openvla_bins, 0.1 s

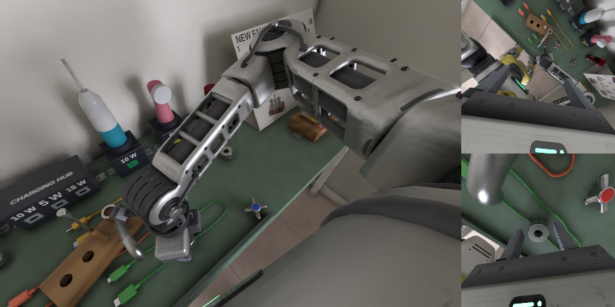R -99 188 413, 1 64 77, -16 -76 63, 60. L -172 -101 0, 0 64 77, 28 -74 61, 110. Base. Head -30 50. Camera 463, 0 -64 -77

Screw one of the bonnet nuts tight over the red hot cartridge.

128 128 128 128 128 128 47 128 128 128 128 128 128 255 128 128 128 128 128
